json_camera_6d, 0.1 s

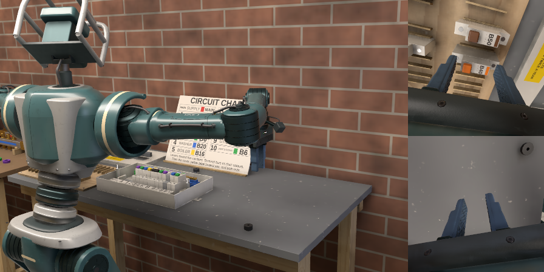R 166 91 1451, 3 97 23, -58 20 -79, 30. L -483 57 1969, 3 97 22, 59 -20 79, 58. Base. Camera 569, -3 -97 -23
{"right": {"position": [0.166, 0.091, 1.451], "rotation": [0.817, 0.103, -0.568, -0.576, 0.204, -0.792], "gripper": 0.030}, "left": {"position": [-0.483, 0.057, 1.969], "rotation": [-0.809, -0.108, 0.578, 0.587, -0.195, 0.785], "gripper": 0.058}, "base": [0.000, 0.000, 0.000]}

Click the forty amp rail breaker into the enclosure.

{"right": {"position": [0.166, 0.092, 1.451], "rotation": [0.817, 0.103, -0.568, -0.576, 0.203, -0.792], "gripper": 0.030}, "left": {"position": [-0.483, 0.072, 1.973], "rotation": [-0.809, -0.108, 0.578, 0.587, -0.197, 0.785], "gripper": 0.058}, "base": [0.000, 0.000, 0.000]}
